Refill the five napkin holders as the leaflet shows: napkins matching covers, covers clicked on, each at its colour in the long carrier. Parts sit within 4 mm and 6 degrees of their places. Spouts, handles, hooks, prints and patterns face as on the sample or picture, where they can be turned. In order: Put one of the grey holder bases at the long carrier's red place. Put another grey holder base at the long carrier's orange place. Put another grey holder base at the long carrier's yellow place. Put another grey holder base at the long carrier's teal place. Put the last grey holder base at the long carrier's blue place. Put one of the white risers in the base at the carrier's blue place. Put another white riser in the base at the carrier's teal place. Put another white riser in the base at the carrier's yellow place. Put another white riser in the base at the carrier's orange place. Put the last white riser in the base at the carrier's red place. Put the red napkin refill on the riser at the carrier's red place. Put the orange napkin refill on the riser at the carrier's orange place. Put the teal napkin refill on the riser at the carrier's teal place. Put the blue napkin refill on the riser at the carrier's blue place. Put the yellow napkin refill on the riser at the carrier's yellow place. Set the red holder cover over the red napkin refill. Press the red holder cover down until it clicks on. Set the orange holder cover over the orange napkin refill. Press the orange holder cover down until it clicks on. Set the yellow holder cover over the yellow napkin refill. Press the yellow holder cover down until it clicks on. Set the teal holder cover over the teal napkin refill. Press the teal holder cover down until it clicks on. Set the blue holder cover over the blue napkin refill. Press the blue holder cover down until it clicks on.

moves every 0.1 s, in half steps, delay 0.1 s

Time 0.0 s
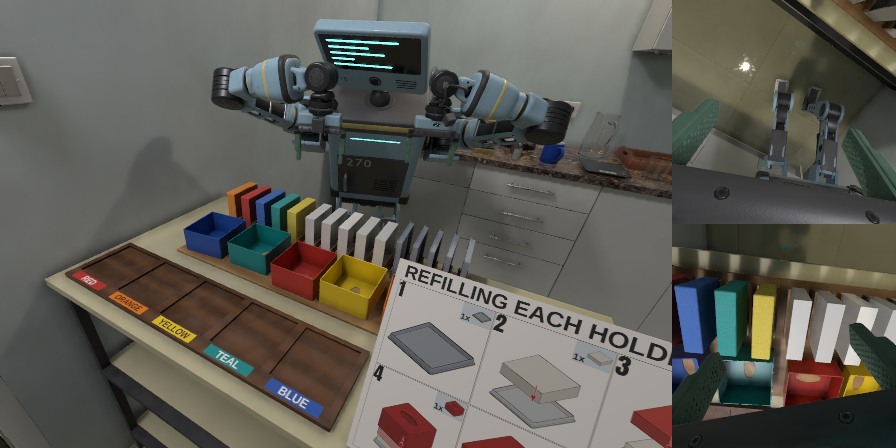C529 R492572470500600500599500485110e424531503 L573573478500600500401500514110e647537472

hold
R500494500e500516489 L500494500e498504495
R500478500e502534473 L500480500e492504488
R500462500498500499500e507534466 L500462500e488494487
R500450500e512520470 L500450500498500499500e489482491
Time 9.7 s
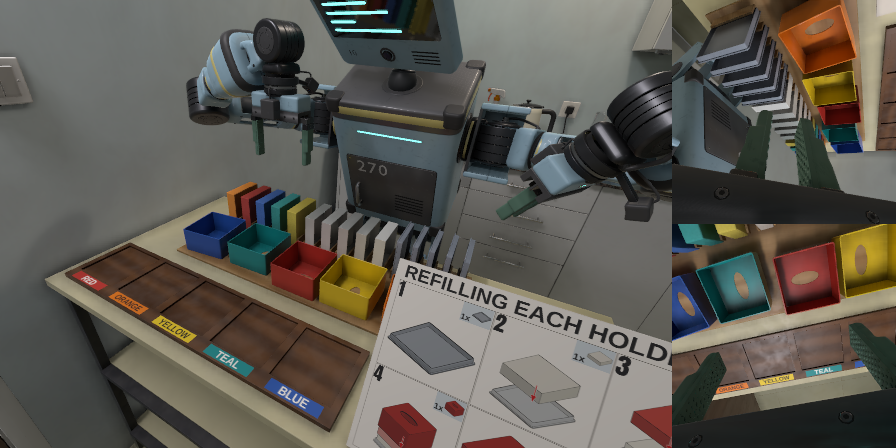C529 R474554417499600500588501453110e422534462 L576560370474583550411499455022e653539379

L514552562504538500500
L514552562504540500500
L514554562504540500500
L514554562504540500500
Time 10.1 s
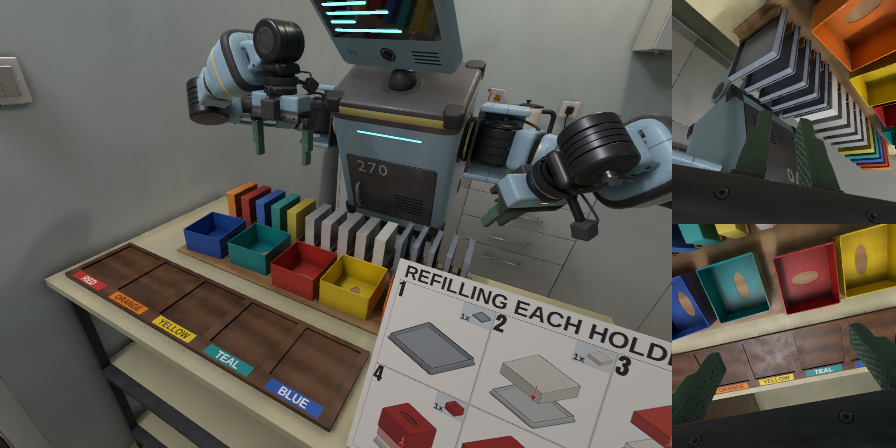C529 R474554417499600500588501453110e422534462 L579571384490581558402500482022e654543379

L513554559504538500500
L513554559504538500500e488510493
L514552557504540500500
L512548550504540500500
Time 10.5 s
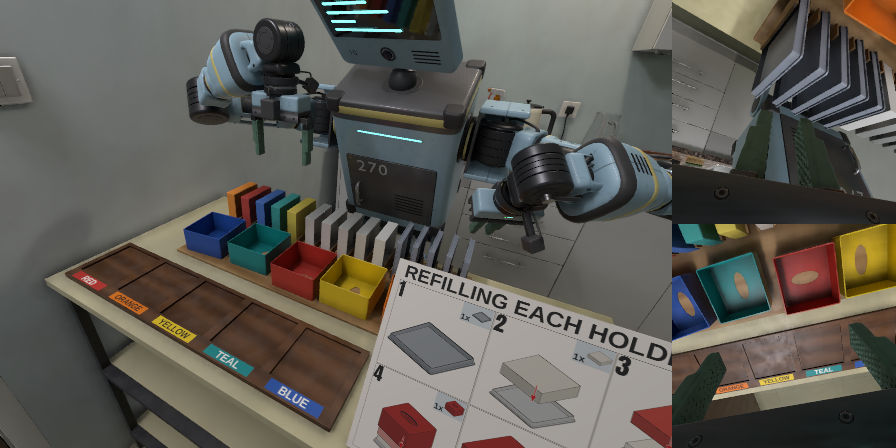C529 R474554417499600500588501453110e422534462 L582583397508579561401501512022e653547378

L511540537504538500500
L509530521503536499500
L505520509502530501500
L504514501502522501500
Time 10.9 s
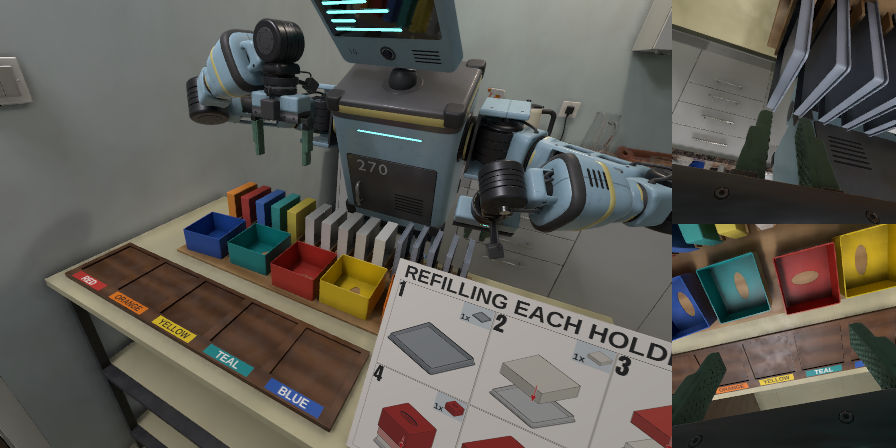C529 R474554417499600500588501453110e422534463 L584590404525577558408500539022e648550375

L503506499502512501500
L501502498501506498500
hold
L500500500500500500500
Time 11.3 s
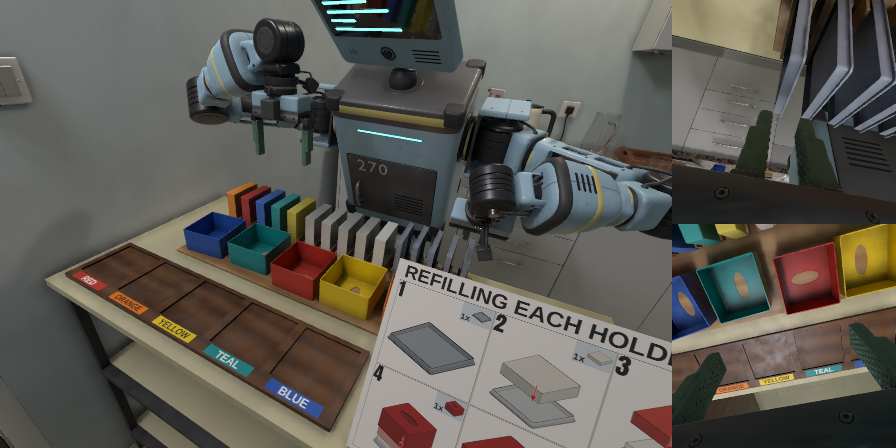C529 R474554417499600500588501453110e422534463 L584592404530576557412500547022e645552373

L500500500
hold
L500502500
R494502498501502496500 L501510498
R489504496504506491500e489500517 L501522498
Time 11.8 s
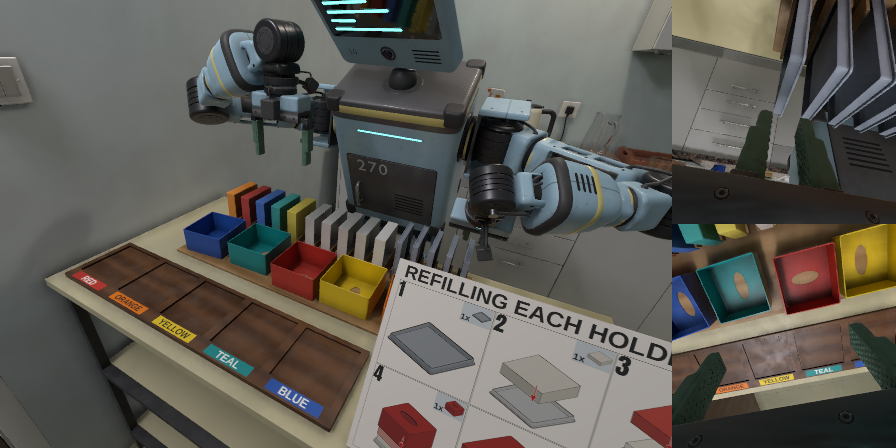C529 R474554417499600500588501453110e422534463 L584592404530577557412500547022e645552373

R482506491506512481500e484498528 L501536498e502508501
R475506488507518473460e481498536 L501544498498500499500
R471506486508520469460e478496543 L499546497
R470512484510520470460e482496538 L500546500
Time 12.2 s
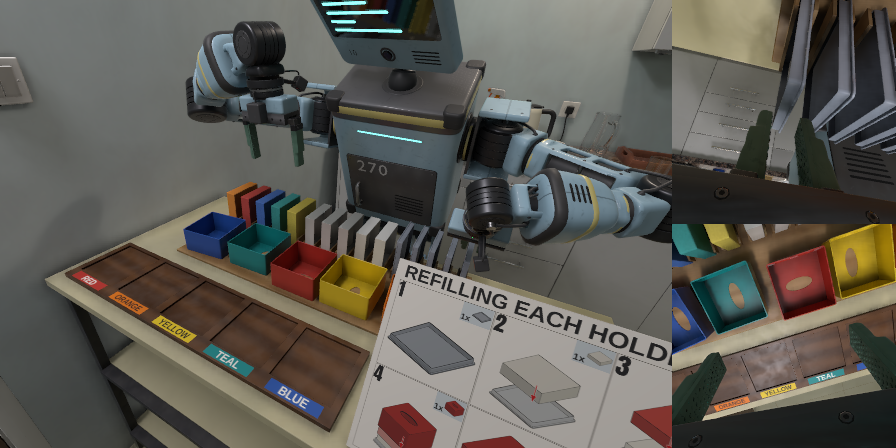C529 R470555416513599503583491445106e419534468 L585599403530577557411500547022e645553374

R468510483510520470460e487496533 L501534498
R468510483509522467460 L499522497
R468520483509522467460 L500514500
R468524483511520468467 L499506502500498500487
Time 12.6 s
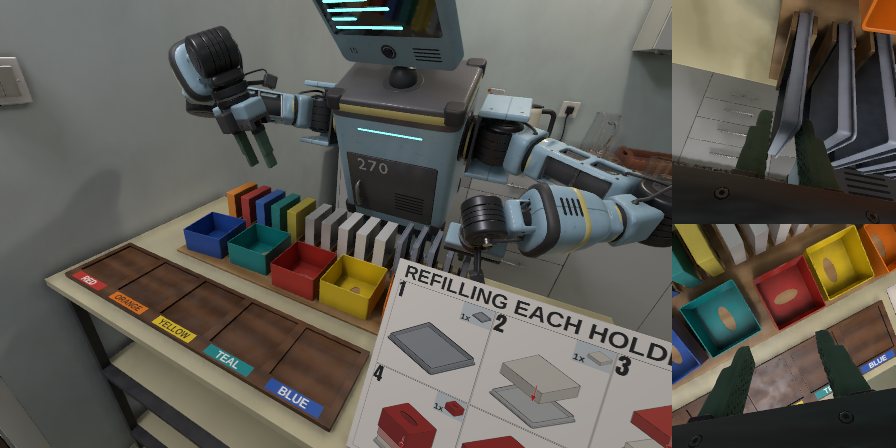C529 R463557412537593506570477432048e416534475 L585606403530577556412501547022e644555374

R471518482508520469500
R473522482510520470500 L500500500500500500500
R486526486509518471500
R504530491508516475500
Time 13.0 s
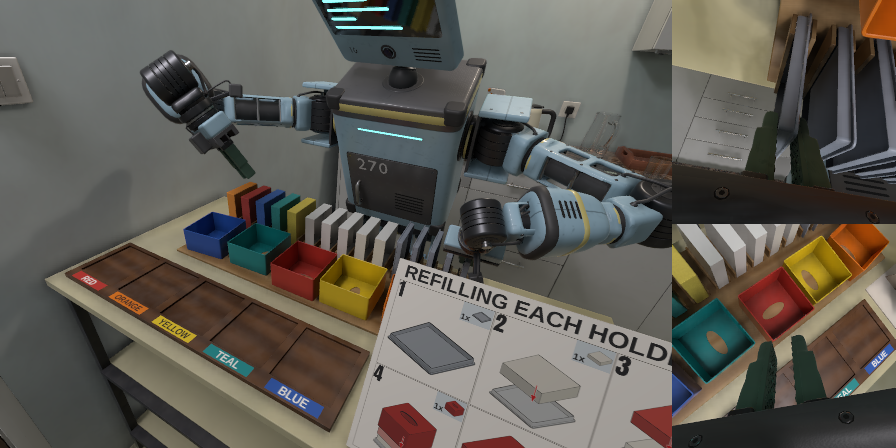C529 R457562408558581506552468421015e414542478 L585607404530577557411501546013e644556374

R519528497505512483500 L501500498500500500496
R526524500503508488500 L501498498
R520516499500504494500 L502486501
R507506499501502498500 L502468501
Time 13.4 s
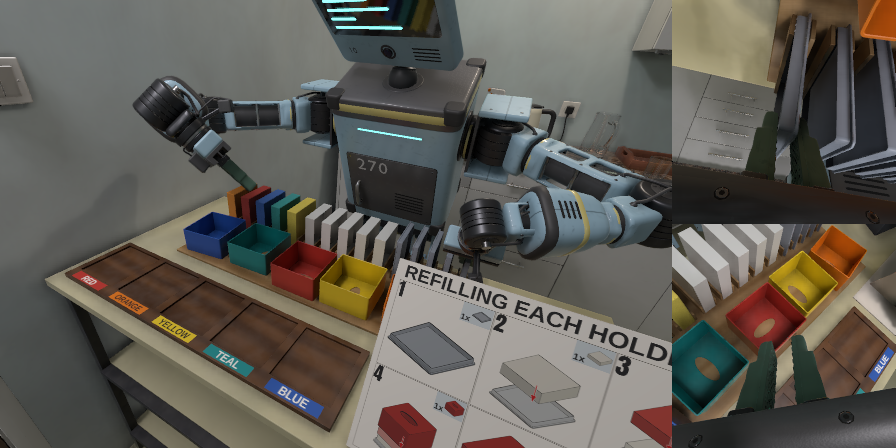C529 R460568407570572503539465415015e413548480 L584607403530577557411500546013e644556374

L500440500500500500504
L502416501
L502400501
L502394501
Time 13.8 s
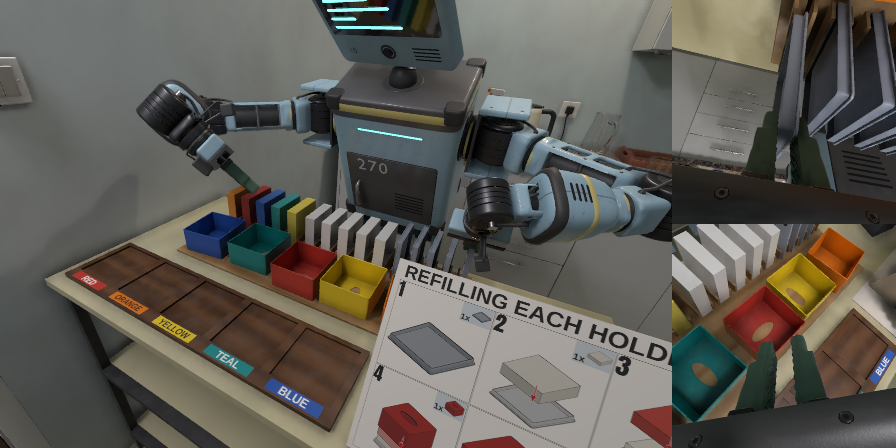C529 R460569407571571502538465415015e413548480 L585595403529577556411500546012e645552374

L500404500
L500422500
L500454500
L499480502502504501500
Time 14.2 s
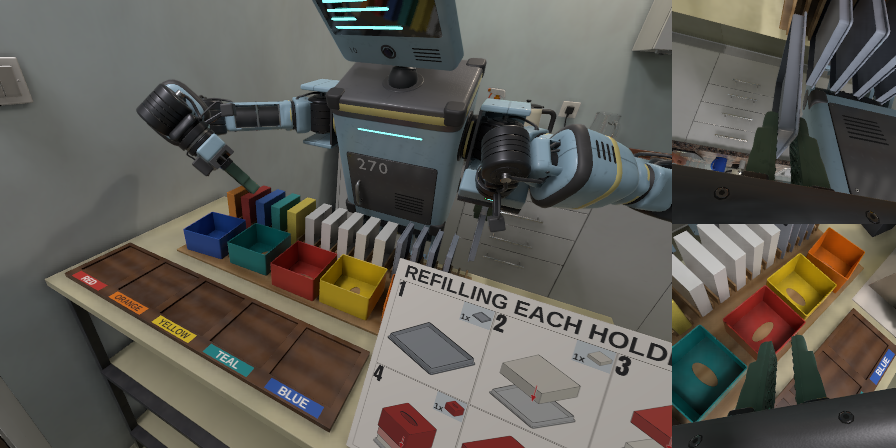C529 R460569407570571502538465415015e413548480 L585575403529577556411500546012e644544373

L499494502508518512500
L500500500514536525500
L500502500522556541500
L500500500530574555500
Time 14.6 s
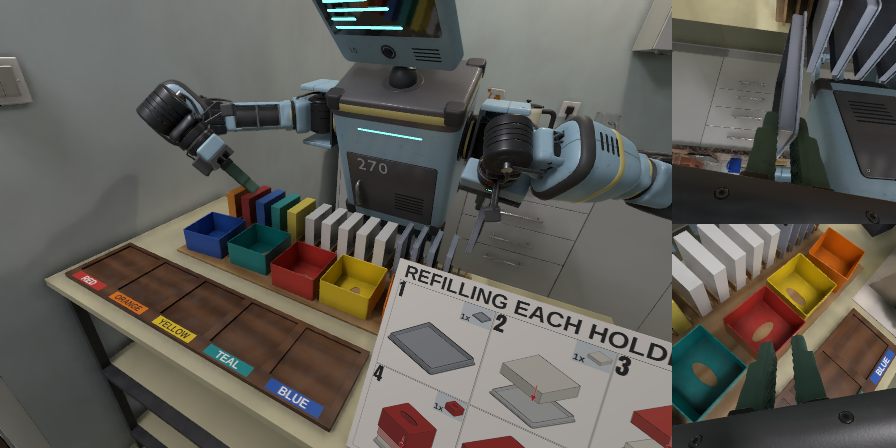C529 R461569407570571502538465415015e413548480 L585572403530577557419490557012e644545373

L500500500532582560500e495516496
Re497496501 L500500500531582562500
L500500500531582562500
L500498500533584563500e496512499
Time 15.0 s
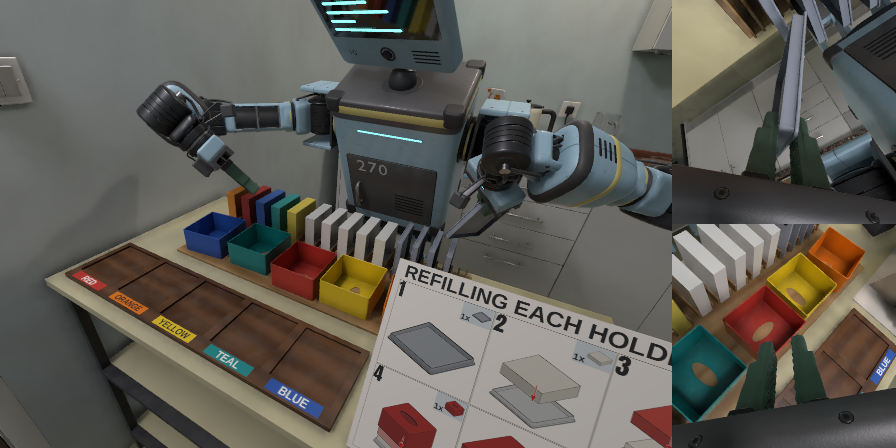C529 R461569407570571503538465415015e413548480 L585573403530577557474449582012e643549372

L500500500534584561500e496502499
L500500500530580559500e500498500
L500500500526566549500e500496500
L498500499517548537500
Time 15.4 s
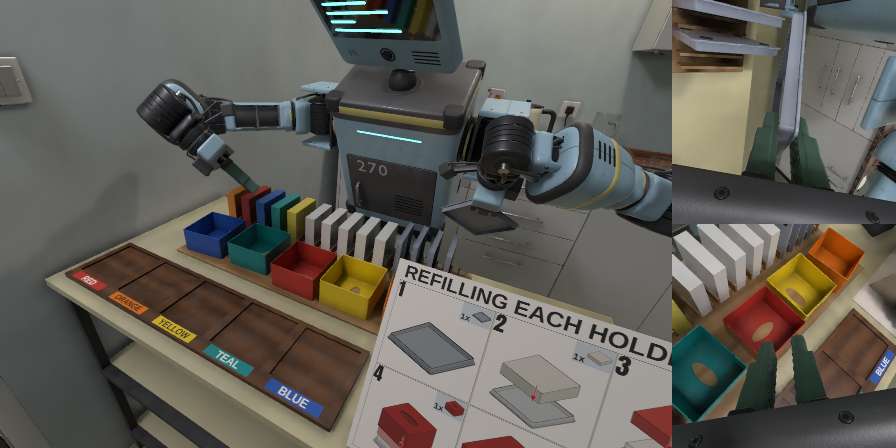C529 R460569407570571502538465415015e413548480 L585572403530576557547436561012e642550372

L486498497509528525500
L470496494501512518500e480496490
L444492490495506522500e467478485
L421490488491508529500e454476479
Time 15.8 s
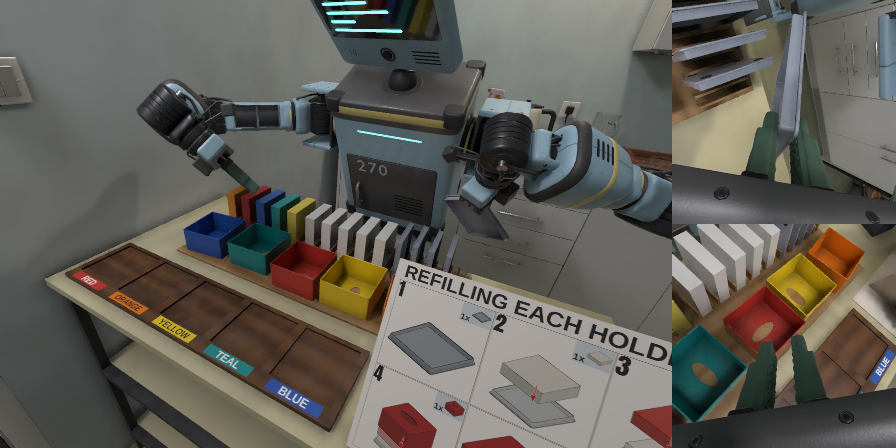C529 R461569407570571502538465415015e413548480 L581572403528578556573445541012e640550371

L407486484488510534500e444484478
L403486483490510537500e444494479
L402486482491510537500e445498482
L401486484490510537500
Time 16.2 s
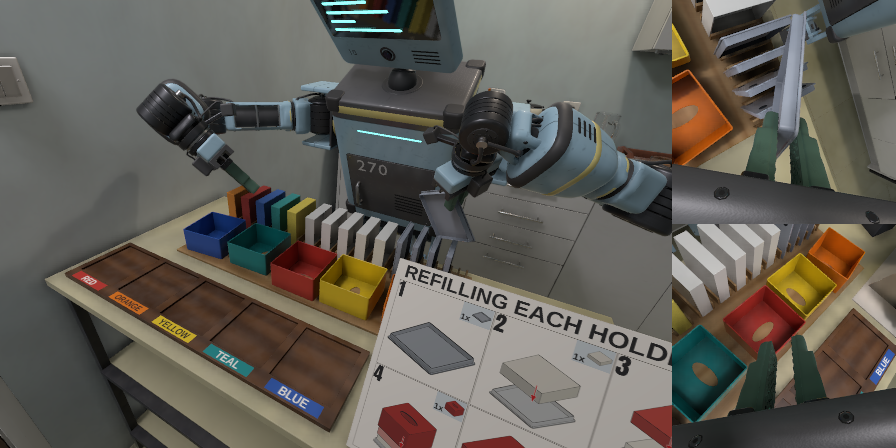C529 R460569407570571502538465415015e413548480 L563569399512587549586467538012e629547366

L401486484490510537500
L401486484489510539500
L402492482489510539500
L402498482490510537500e455510495
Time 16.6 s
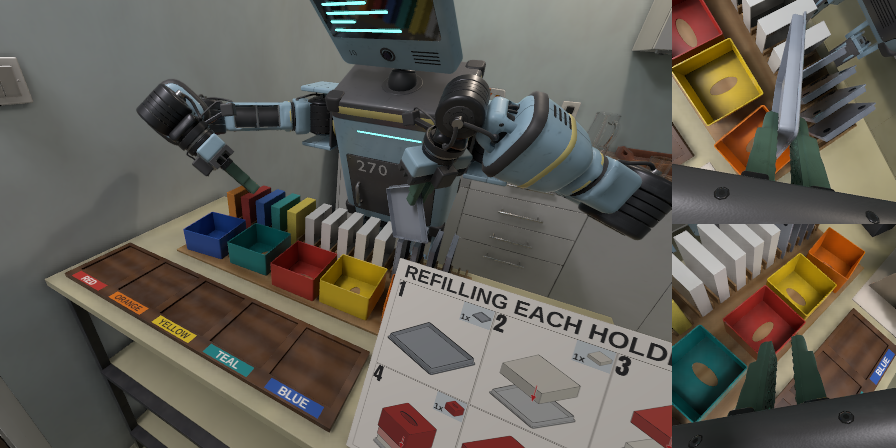C529 R460569407570571502538465415015e413548480 L541567396491590542594494532012e616547363

L401504484490510537500e454514497
L399508483489510539500e453528498
L399510483491510539500e452536500
L401508484491510537500
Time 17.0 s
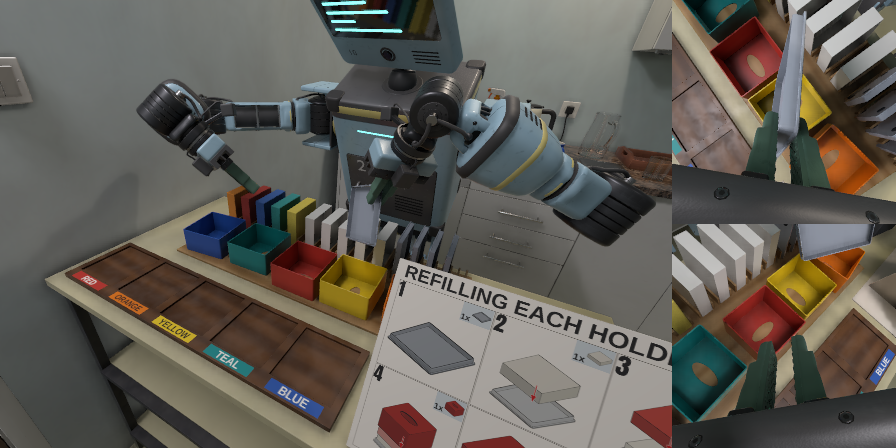C529 R460569407570571502538465415015e413548480 L520567392470588536595522523012e606550362

L402506482490510537500
L402506482489510539500
L405506483490510537500
L409502485490508535500
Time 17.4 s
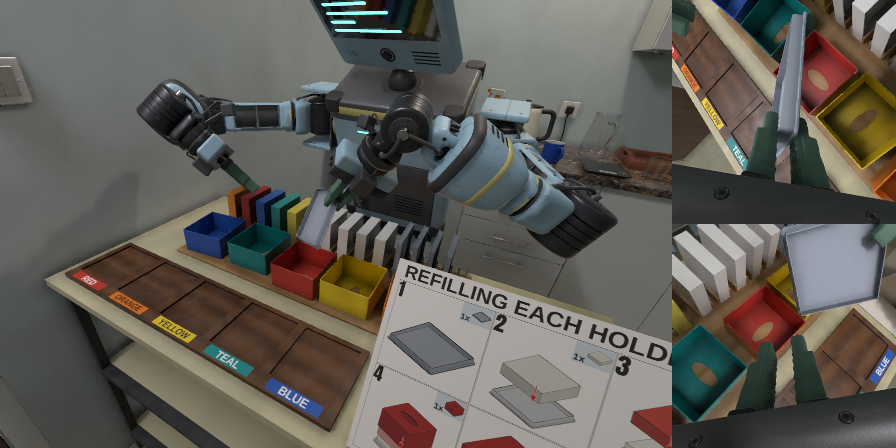C529 R460569407570571502538465415015e413548480 L499568389450580533586549513012e595557363

L419500487492506531500
L434498488493506527500
L458498492495504517500
L478498495499502508500
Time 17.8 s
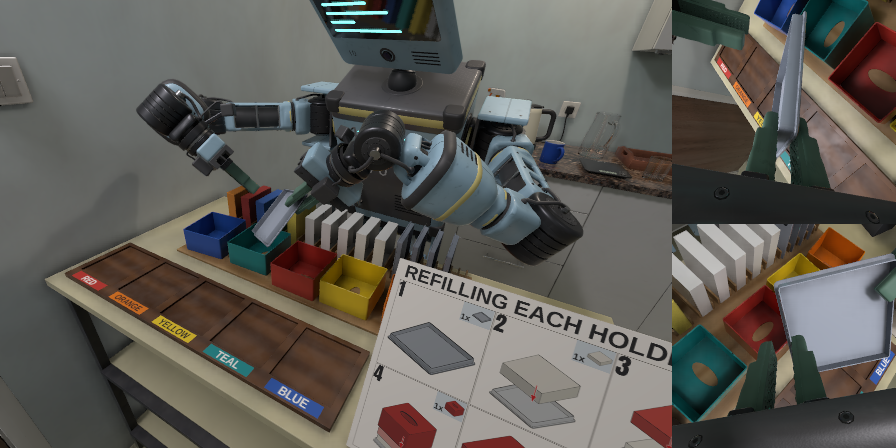C529 R460569407570571502538465415015e413548480 L481569386435569532574568504012e587563365

hold
L500500500499500502500
hold
hold
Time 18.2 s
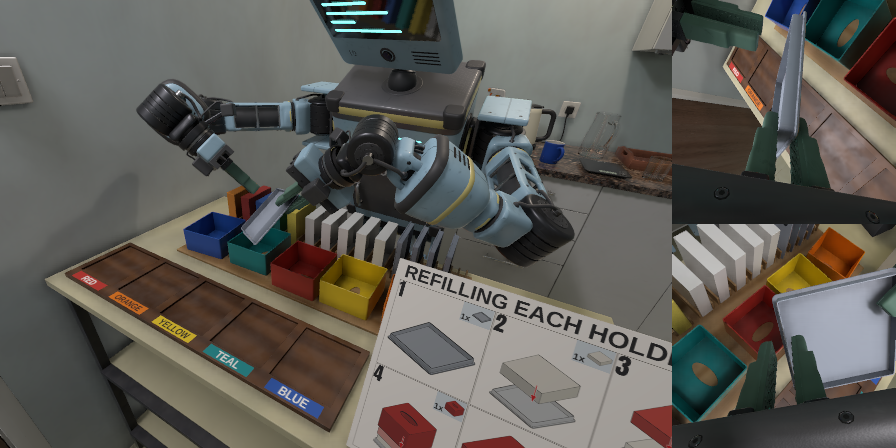C529 R460569407570571502538465415015e413548480 L478568386433567532571570502012e585563366

R507508499502498501500
R513518499506498502500
R520524497506498502500
R522524498503498503500 L500500500
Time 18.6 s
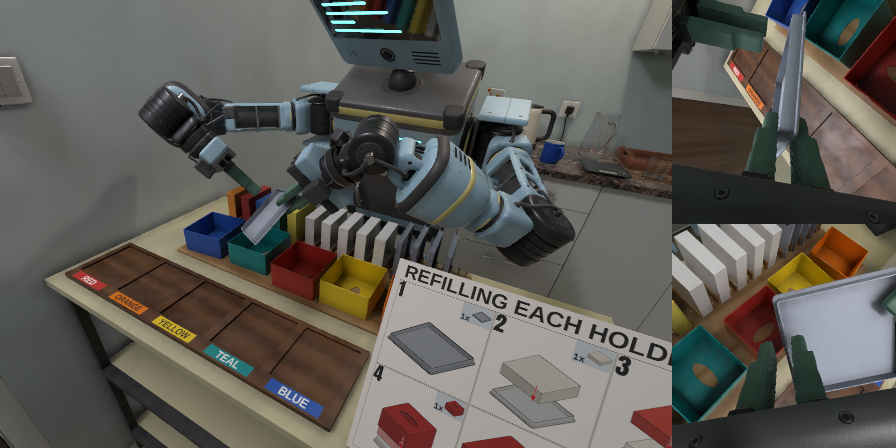C529 R462571407570571504539467414015e413548479 L479568386433567532571571502012e586563366

R520522499
R514516502502500501500
R508510501
hold
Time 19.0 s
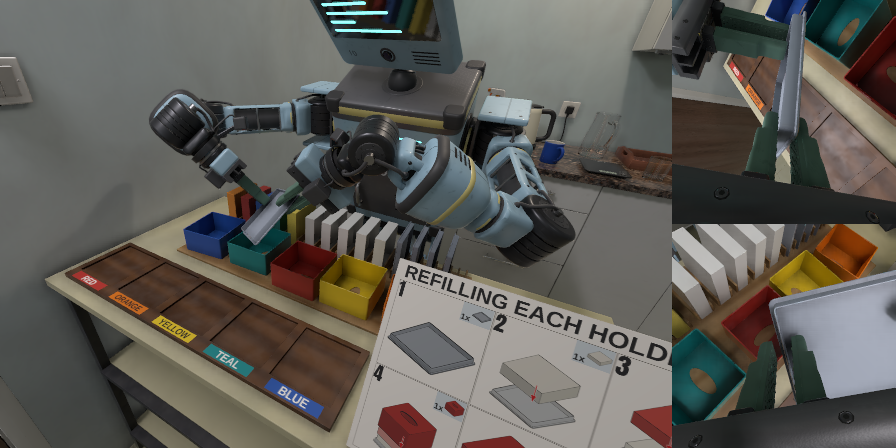C529 R466575407569572506541469414015e414550478 L479568386433567532571571502012e586563366

hold
R500500500500498500485
hold
R500500500500500500500
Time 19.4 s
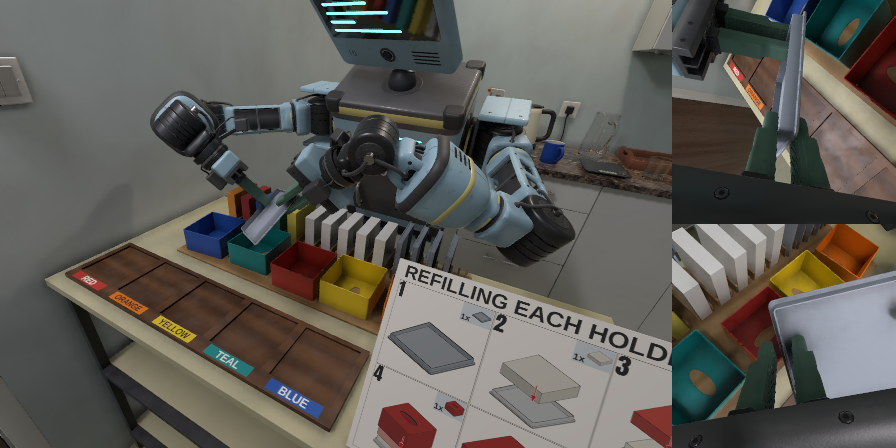C529 R466576407569572507541469414015e414550477 L479568386433567532571571502012e586563366

hold
hold
hold
L500500500500500500510
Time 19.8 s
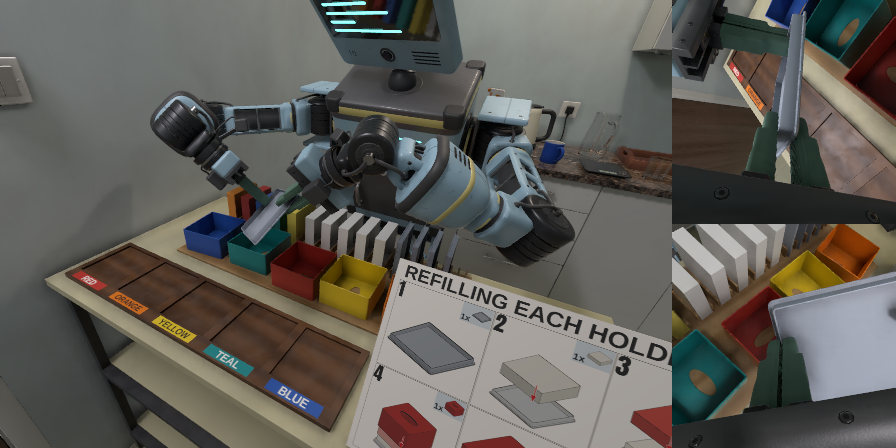C529 R466576407569572507541469414001e414550477 L479568386433567532571571502012e585563366

hold
hold
hold
R500498500 L503496497
L511488494
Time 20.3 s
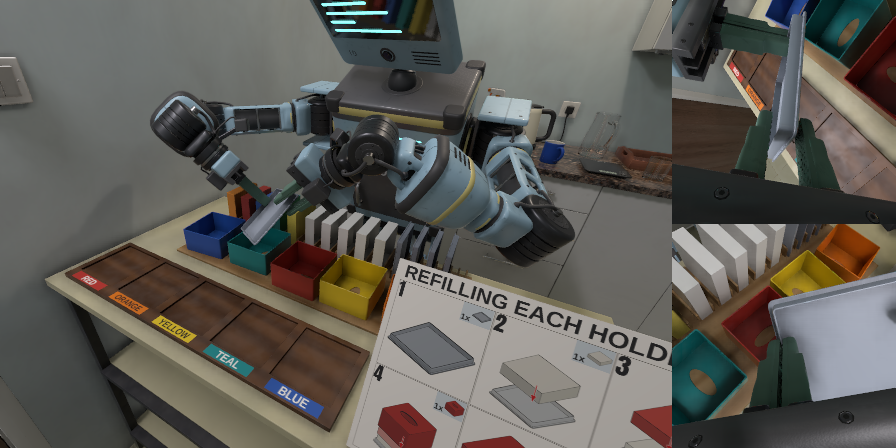C529 R466576407569572507541469414001e414550477 L479568386433567532571571502022e585563366

L526476489e523484492
L543464485501500498500e534478490
L563466489502504494500e542480491
L581482502503510488500e549486492
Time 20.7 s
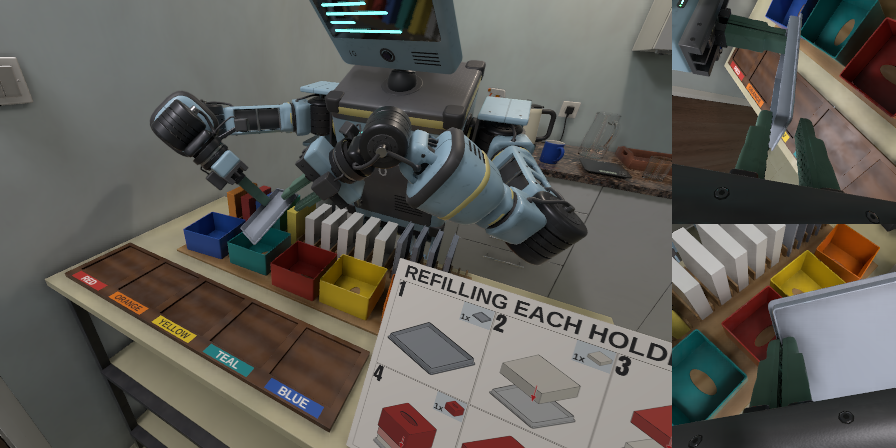C529 R466576407569572507541469414001e414550477 L484564383433567532571570502022e590561365

R493504501501502503500 L597502517504516480500e552492493
R479506504502506505500 L607516530504520474500e553496496
R455508510503514510500 L612522537505522472500e555496498
R426516518507522516500 L615528540506522470500
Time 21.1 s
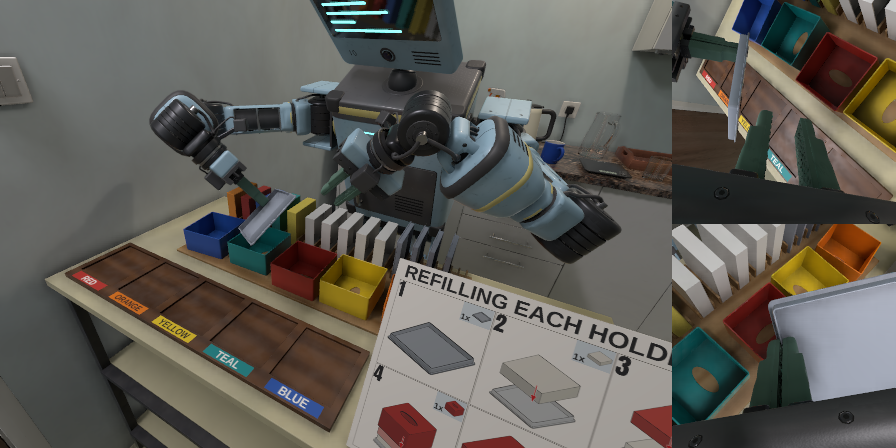C529 R464576407567574506540470413001e414550478 L504563386446574540580560497022e601558363

R407518523510528519500 L615528540506522470500
R398520524511530522500e488484551 L614530537506524470500
R395522525511530522500 L613536535506524470500
R395522525510530523500 L611544534506522470500
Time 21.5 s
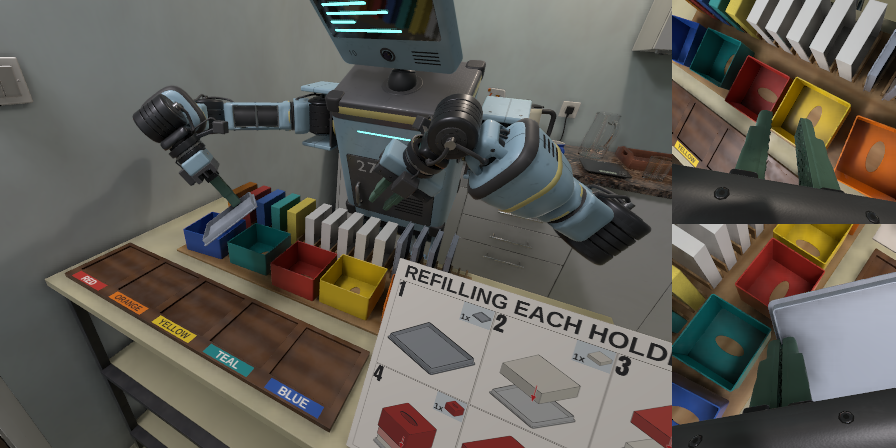C529 R446580412558582499526480405001e411548488 L528568394469581550589543485022e613559364

R394526526510532523500 L609552533506520470500
R394528526510532523500 L608552533505520472500e556510516
R394536526510530523500 L608552533505522472500e560508518
R394542526510530523500 L608552533505522472500e556510521
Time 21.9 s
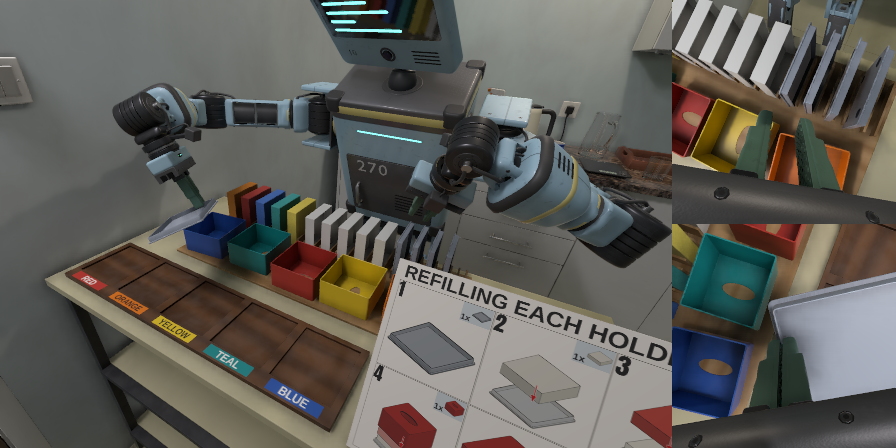C529 R423585417542590494505491401001e409547497 L552578402494583555593525473022e626562367

R394548526510532523500 L596548528505520472500e546510519
R394550526510532523500 L577542522504518474500e532498513
R394552526511530522500 L550534514505518478500e512490503
R394550526511530522500 L526524506503514482500e493492495
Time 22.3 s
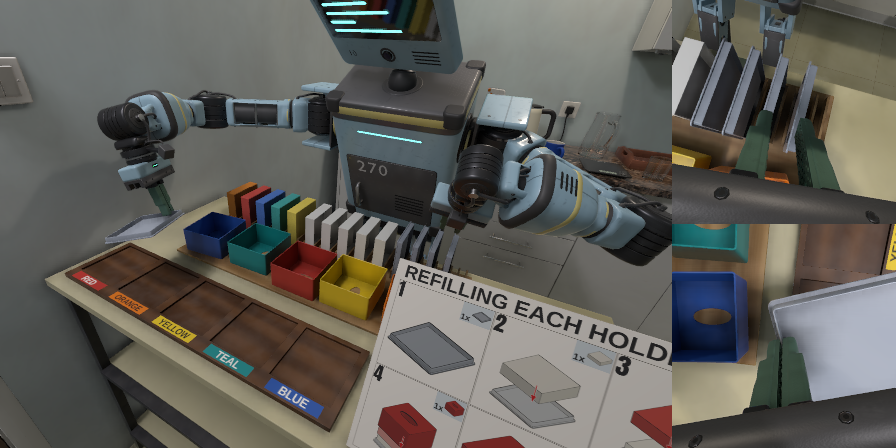C529 R400595423525597493483497402001e409547501 L572588408519580557591507460022e636563370

R406556525509528521500 L508514501501508487500e485496494
R428560518507524520500
R454568512506520517500 L500502500
R481578505506516513500
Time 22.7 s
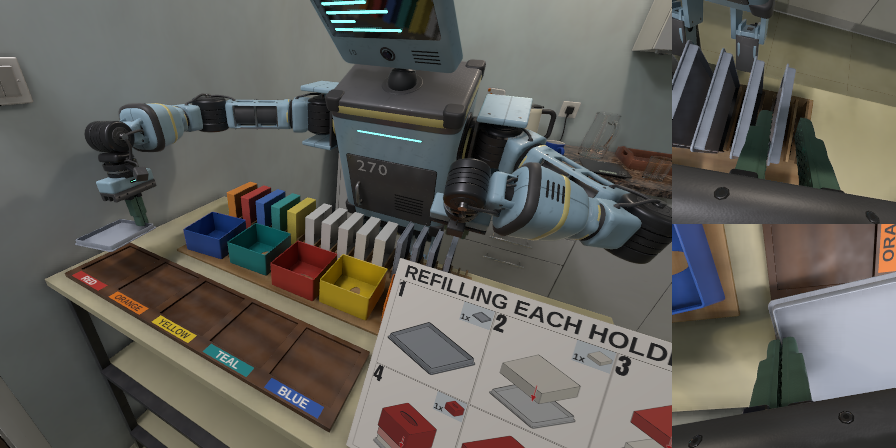C529 R380607429509600496463500407001e409549500 L575591409530577557589500454022e634562370

R496574500505512509500
R498562499503510508500
R498540499
R500520500499502502500
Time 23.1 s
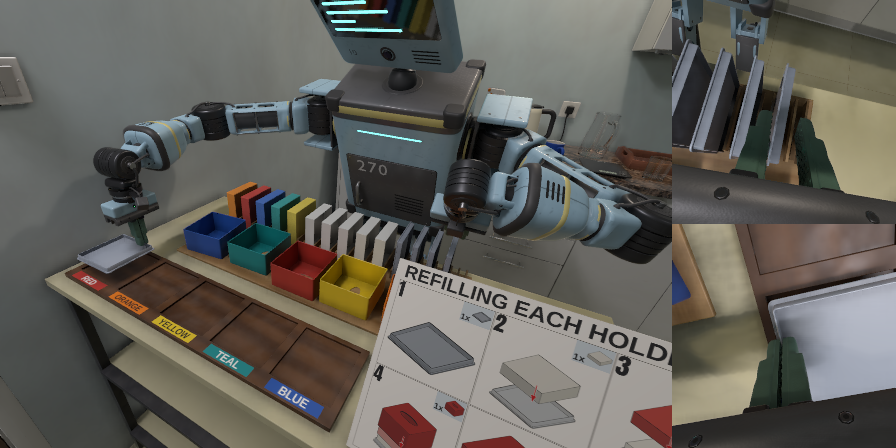C529 R378622430501600500454500411001e410554498 L575592409530577557589500454022e635562370

hold
hold
hold
R500508504502500501500 L500510500
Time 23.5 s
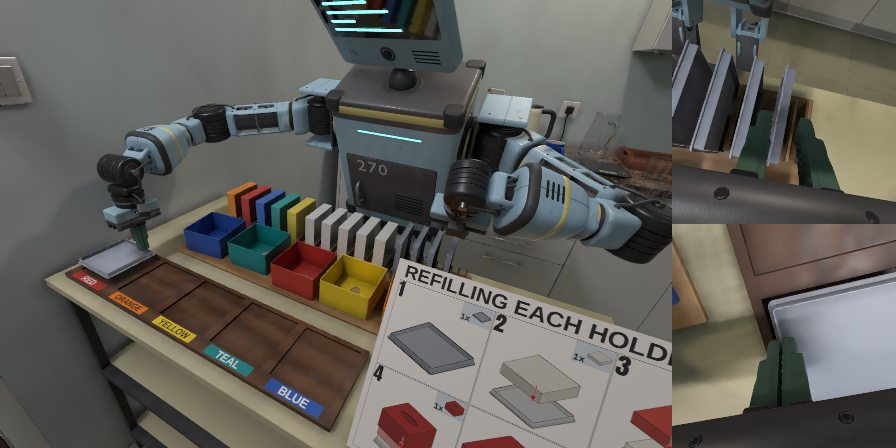C529 R377625430500600499453500412001e410555498 L575592409530577557589500454022e635562370

R500516506 L502522501e504500501
R500522506 L504536501e506496502
R500522506 L503544499500502500500e506502502
R499518504 L501546498
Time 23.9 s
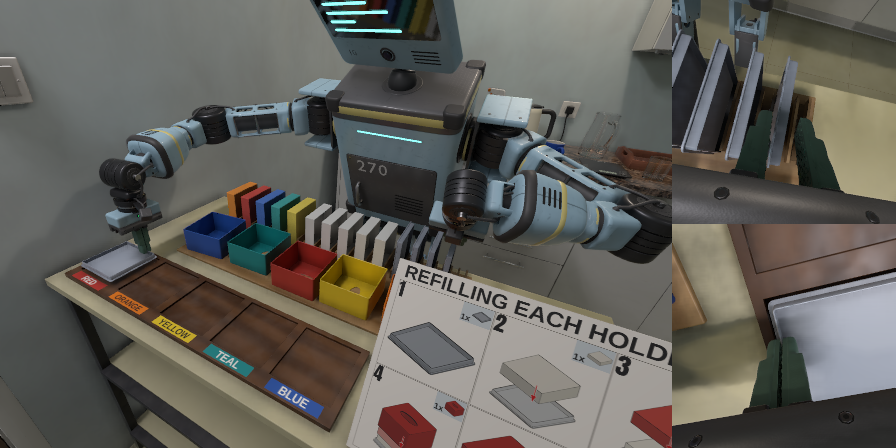C529 R377628431500600500453500412001e410556498 L576597409530577557589500454022e635562370

R499514502 L500546500
R500508500 L500538500
R500504500500500500512 L500528500
L500514500
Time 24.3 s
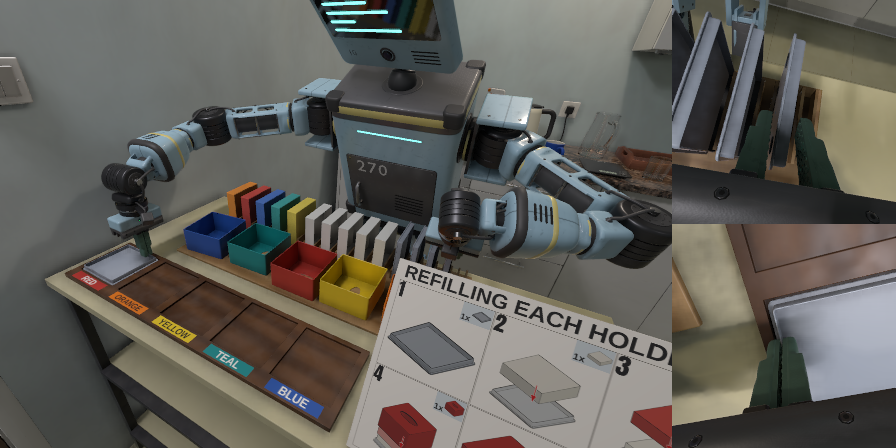C529 R377631431500600500453500412002e410557498 L576606409531576557588500453022e636565371

hold
L500500500
L500500500500500500487
hold
hold
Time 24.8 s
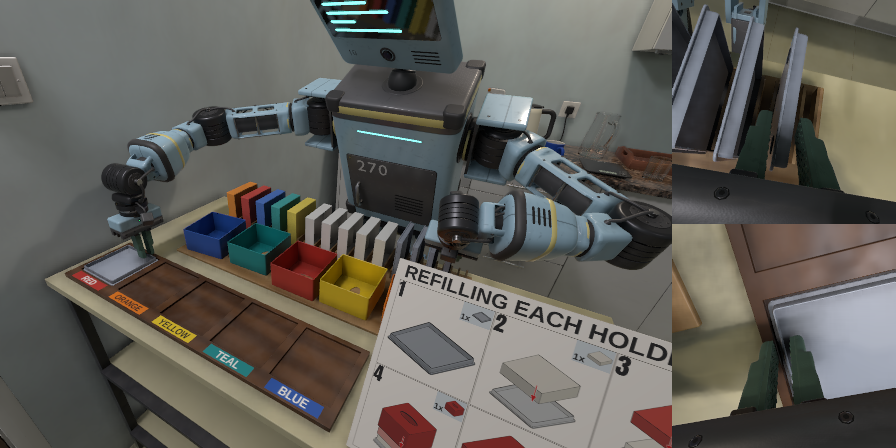C529 R377631431500600500453500412013e410558498 L576607409531576557588500453020e636566371

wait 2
L500500500500500500496
R500498500
R500488500
R500476500e497484501 L500498500
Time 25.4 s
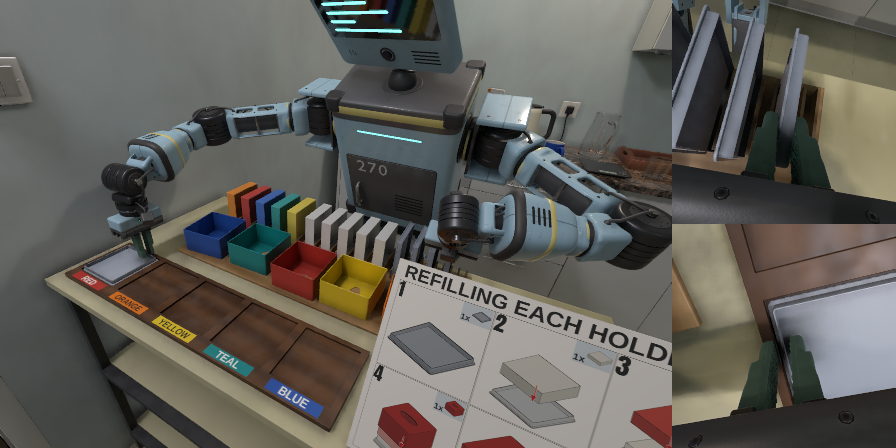C529 R377630431500600500453500412013e410557498 L576607409530576557588500453013e636566371

R500454500 L500486500
R500432500 L503468499500500500504
R500414500 L503442499
R503406499501502498500 L503418499
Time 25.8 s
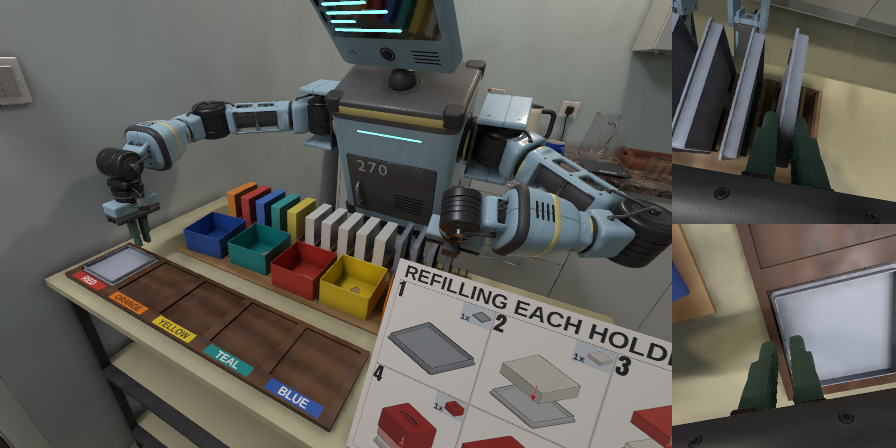C529 R377619431500600500453500412013e410553500 L576603409529577557588501453013e636565371

R516404493500506496500 L502398501e490452487
R531412487497510492500 L502392501501500498500e490446487
R555424477493518486500 L501404503e491454490
R575436470490526481500 L501424503e488466493
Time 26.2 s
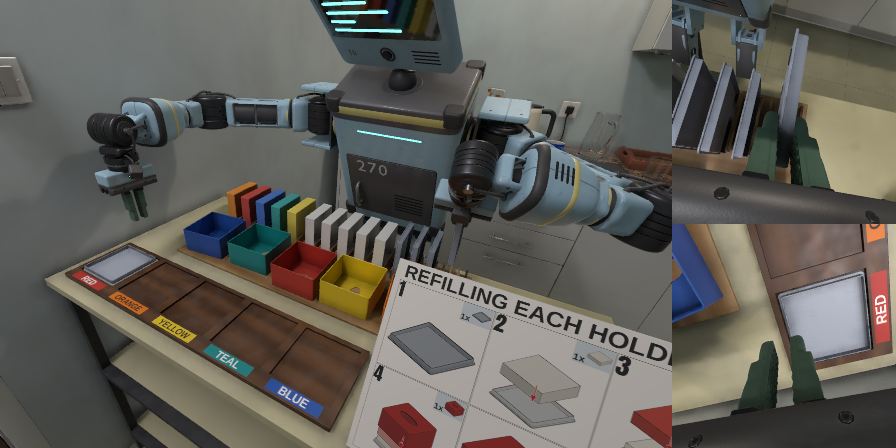C529 R382599429504600498448500415013e409547501 L576581409530577557589500453012e635555369

R586438463489530478500 L500454500e489478496
R589440460490530477503 L498480499501498498500
R589440460488530476500 L500494500496486490500
R587442460487532478500e500484500 L500498500489470478500
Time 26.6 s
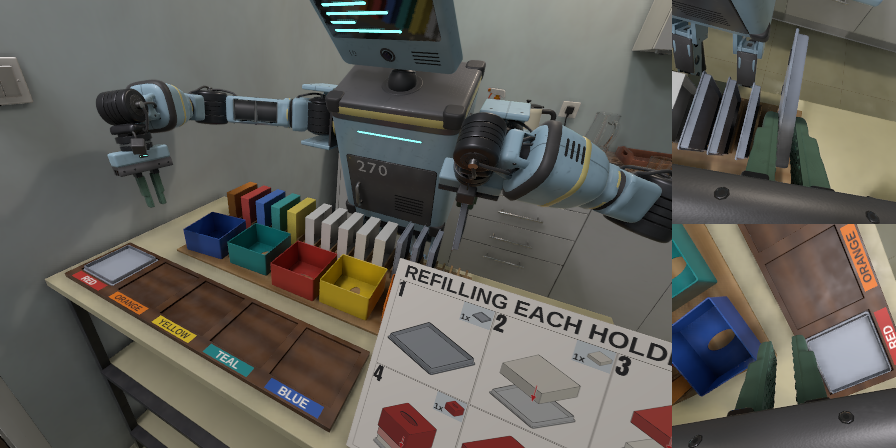C529 R400586421518598488431504428016e409545502 L576573409530576557589498455012e633550368

R587446462487532478500 L500500500482452465500
R587452462488530476500 L500502500476440454500
R585460461488530476500 L500502500473434448500
R586466459488530476500 L498500499473432448500e507470503
